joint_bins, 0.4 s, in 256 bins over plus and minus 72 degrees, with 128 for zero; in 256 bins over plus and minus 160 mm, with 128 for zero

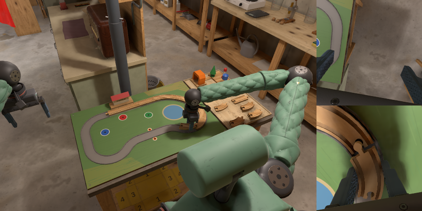R joints 114 57 -114 133 97 -79 -3, 559 -221 48, 0 0 -100, -97 26 0, 39. L joints 139 70 -110 107 113 -110 38, 618 485 362, 0 0 -100, -1 100 0, 110. Torso joints 445. Base. Camera -121 265 965, 67 -29 -68, -41 -91 -2

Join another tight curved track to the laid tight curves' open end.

127 128 128 128 126 128 129 58 128 128 128 128 128 128 128 255 128 128 128 128
